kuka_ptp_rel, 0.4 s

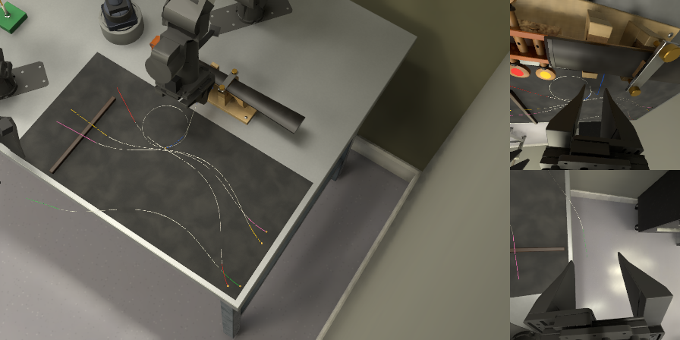R joints -22 -35 143 43 72 113, 317 -308 110, 54 11 -84, 66 -67 34, 75. L joints 49 -1 119 45 97 -6, 269 100 61, 29 -13 -95, 79 60 15, 32. Camera 932 -60 1290, -35 16 -92, 35 93 3

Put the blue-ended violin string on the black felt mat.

L: PTP_REL {A1 0.00, A2 0.27, A3 0.01, A4 -0.19, A5 0.24, A6 0.24}
L: GRIP(0.0)
